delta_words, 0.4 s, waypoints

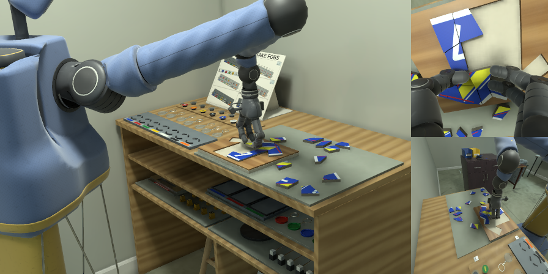R 125 670 1792, 0 100 0, -33 0 95, 35, tips 0 -30 159, 15 28 160, -15 27 161. Base. Camera 1579, -2 33 94, 100 7 0

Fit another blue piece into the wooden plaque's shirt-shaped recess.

R down 3 near 2 ccw 3 close 15t500504499i500498499m500498499 B500500500
